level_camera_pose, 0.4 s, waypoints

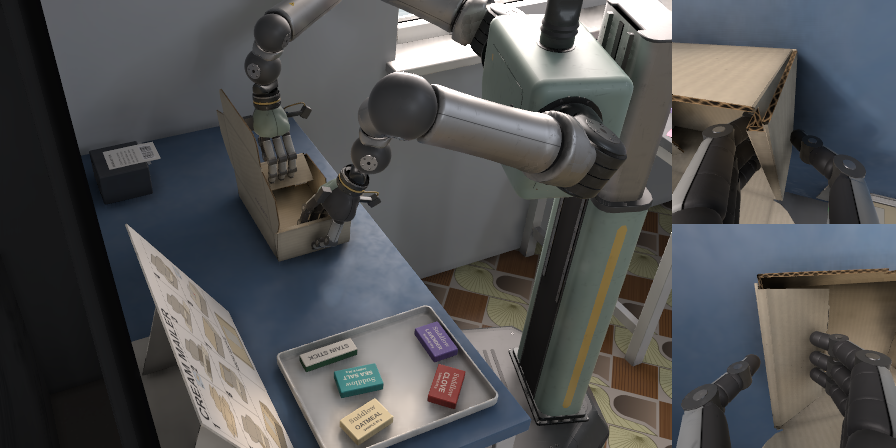R -124 953 1395, 8 98 -16, 43 -18 -89, 54, tips 0 -36 145, 23 36 146, 0 36 146, -23 36 147. L -30 985 1191, -46 89 2, 33 19 -93, 13, tips 0 16 145, 23 -14 146, 0 -15 147, -23 -14 147. Base. Camera 1820, 1 62 78, 100 -1 0
R469738599508598484543482411054t500500500i500500500m500500500r500500500 L493746548454589502533519407013t500500500i500500500m500500500r500500500 B500500500

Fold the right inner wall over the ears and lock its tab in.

R469739599508599485543483411053t500499500i500498500m500498500r500498500 L493746548454589502533519407011t500499500m500500499
